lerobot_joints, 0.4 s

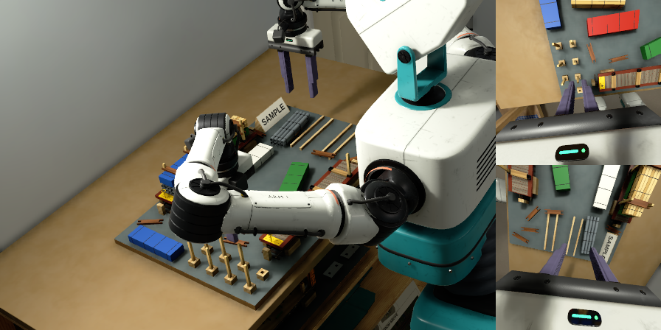R joints 98 43 -85 80 -86 101 -54, 531 -271 147, 0 0 -100, 100 3 0, 59. L joints 127 50 -121 118 -70 79 -124, 391 220 119, 1 -1 -100, -6 -100 1, 18. Torso joints 343. Base. Camera -486 1152 1203, 53 -61 -58, -81 -56 -15
{"right_j1.pos": 98.1, "right_j2.pos": 42.9, "right_j3.pos": -84.7, "right_j4.pos": 80.3, "right_j5.pos": -85.8, "right_j6.pos": 101.5, "right_j7.pos": -53.6, "right_grip.pos": 46, "left_j1.pos": 127.2, "left_j2.pos": 50.3, "left_j3.pos": -120.7, "left_j4.pos": 118.3, "left_j5.pos": -69.9, "left_j6.pos": 78.5, "left_j7.pos": -123.7, "left_grip.pos": 14, "t1.pos": 343.4, "forward.pos": 0.0, "left.pos": 0.0, "turn_left.pos": 0.0}

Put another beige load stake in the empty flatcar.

{"right_j1.pos": 98.1, "right_j2.pos": 42.8, "right_j3.pos": -84.7, "right_j4.pos": 80.3, "right_j5.pos": -85.8, "right_j6.pos": 101.5, "right_j7.pos": -53.6, "right_grip.pos": 46, "left_j1.pos": 123.4, "left_j2.pos": 50.0, "left_j3.pos": -123.4, "left_j4.pos": 119.6, "left_j5.pos": -75.1, "left_j6.pos": 74.1, "left_j7.pos": -122.0, "left_grip.pos": 14, "t1.pos": 343.5, "forward.pos": 0.0, "left.pos": 0.0, "turn_left.pos": 0.0}
